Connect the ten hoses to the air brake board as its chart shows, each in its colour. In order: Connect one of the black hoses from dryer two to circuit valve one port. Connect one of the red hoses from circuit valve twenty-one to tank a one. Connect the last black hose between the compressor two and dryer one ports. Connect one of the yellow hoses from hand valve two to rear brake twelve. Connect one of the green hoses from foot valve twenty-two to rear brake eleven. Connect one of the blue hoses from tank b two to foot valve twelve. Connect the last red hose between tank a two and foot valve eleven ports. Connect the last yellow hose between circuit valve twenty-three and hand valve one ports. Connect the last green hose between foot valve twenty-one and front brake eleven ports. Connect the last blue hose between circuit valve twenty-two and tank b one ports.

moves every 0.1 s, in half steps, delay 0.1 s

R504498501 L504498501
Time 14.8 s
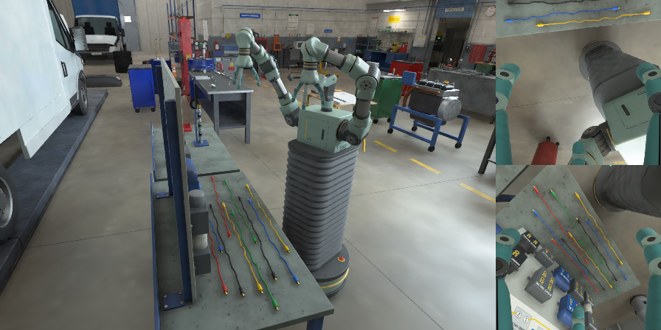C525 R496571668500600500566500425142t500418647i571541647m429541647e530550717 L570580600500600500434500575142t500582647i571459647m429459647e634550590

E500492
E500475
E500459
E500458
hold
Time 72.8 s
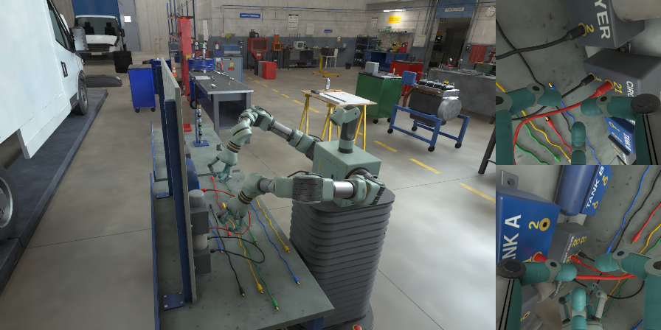C525 R467658555454588487588547506035t500485631i526515633m474515633e512604630 L479694515447585500424453455035t500515631i526485634m474485633e551619464

R471610623500566487500t500492501i495497500 L534538423493430488500t500507501i495503500m505503500
R471622623500568487500t500497500i495497499m505497499 L534544416496424486500t500503500i496502500m504503500e488510513
R472628619500570487500t500501500i495497500m505497500 L534546414496424486500t500497500i496502500m504502500e485516514
R475630618497570489500t500503499i499500499m501500499 L536548415498424485500t500495499i497502498m503502498e487522509
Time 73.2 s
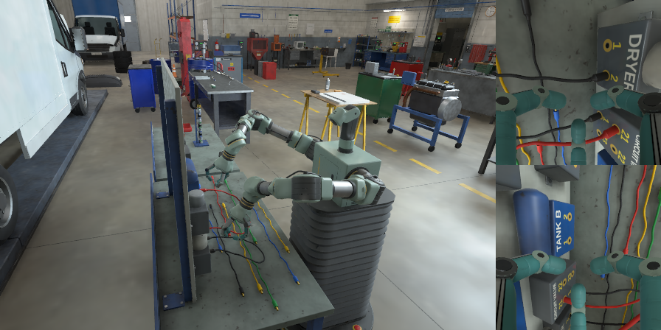C525 R462676575458591503587541474031t500476633i520511633m480511633e511612638 L484700502457588479443456430031t500523632i520488633m480489633e550619465

R476632614497572491500t500508497i494497496m506497496 L536550417498424485500t500489494i488507491m512507491
R478634614495572490500t500503500i499499500m501499500 L534554423500426485500t500499499i497502498m503502498
R478634614495570490500t500503498i493496497m506496497e492586533 L532560428502426486500t500494497i489506494m511506494
R475634616492570491500t500508495i486492491m514492491e495588532 L530568436504428487500t500505504i504497505m496497505
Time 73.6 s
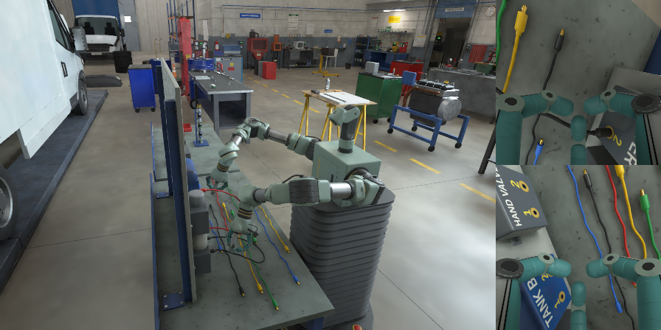C525 R458698594468593516572535441021t500481631i516509631m484509631e508625645 L490709489477591465473459413015t500516630i513493628m487493628e549623465

R475632616492570493500t500499501i502501501m498501501e498588529 L528574444504428487500t500503503m495497505
R476628612492568493500m494504504e501588525 L522582456506430487500t500504503
R478620608492564493500t500495504 L518586468505432489500
R482596588493552496500 L512576481507444492500
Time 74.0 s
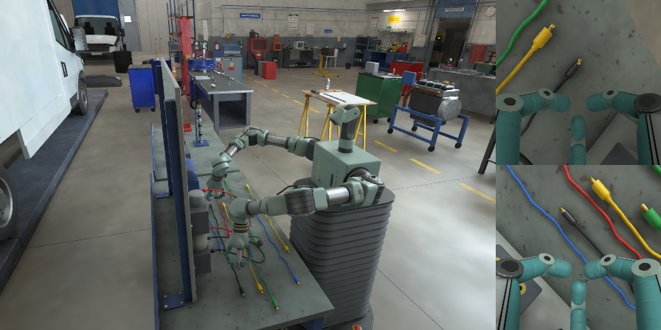C525 R454720612480596522546529416019t500482632i515509631m485508631e508639651 L494722480499593462507462408021t500519632i516490632m484491632e547633465

R488568565494538498500i501501501 L508558488504458495500
R495536536498522499500 L506534495503476497500
L505514497
hold
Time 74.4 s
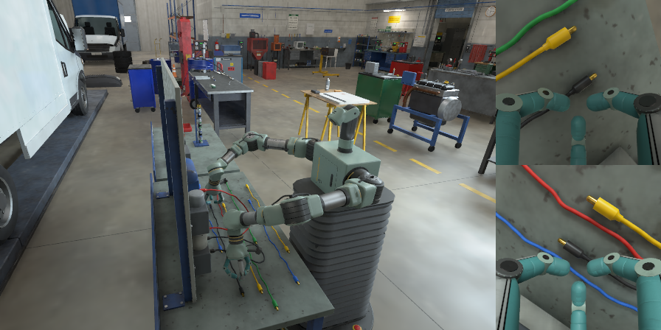C525 R452731623487596523527525407023t500481633i517510632m483510632e509648654 L496731478511593466527464411022t500519633i516490632m484491633e544643467

hold
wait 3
R503496497
hold
hold
